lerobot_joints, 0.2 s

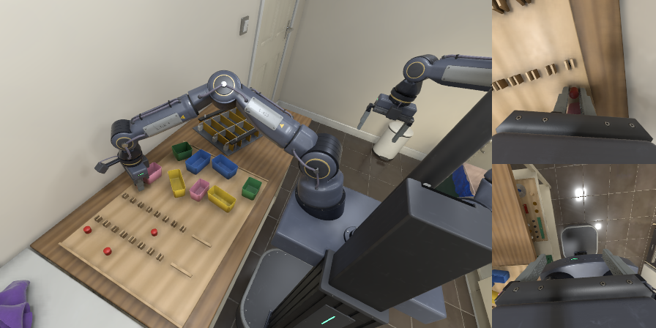R joints -43 25 12 100 -17 74 62, 304 52 284, 0 0 -100, 0 -100 0, 110. L joints 92 53 -48 59 52 67 22, -156 727 24, 0 0 -100, 38 93 0, 20. Torso joints 574. Base. Camera -503 248 695, 68 21 -70, 43 -89 15
{"right_j1.pos": -42.9, "right_j2.pos": 25.1, "right_j3.pos": 12.3, "right_j4.pos": 99.5, "right_j5.pos": -17.3, "right_j6.pos": 73.5, "right_j7.pos": 62.3, "right_grip.pos": 100, "left_j1.pos": 92.0, "left_j2.pos": 53.4, "left_j3.pos": -48.2, "left_j4.pos": 58.7, "left_j5.pos": 51.9, "left_j6.pos": 66.9, "left_j7.pos": 21.8, "left_grip.pos": 19, "t1.pos": 573.6, "forward.pos": 0.0, "left.pos": 0.0, "turn_left.pos": 0.0}

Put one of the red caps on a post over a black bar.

{"right_j1.pos": -42.9, "right_j2.pos": 25.1, "right_j3.pos": 12.3, "right_j4.pos": 99.5, "right_j5.pos": -17.3, "right_j6.pos": 73.5, "right_j7.pos": 62.3, "right_grip.pos": 100, "left_j1.pos": 92.0, "left_j2.pos": 53.4, "left_j3.pos": -48.2, "left_j4.pos": 58.8, "left_j5.pos": 51.9, "left_j6.pos": 66.9, "left_j7.pos": 21.7, "left_grip.pos": 0, "t1.pos": 573.6, "forward.pos": 0.0, "left.pos": 0.0, "turn_left.pos": 0.0}
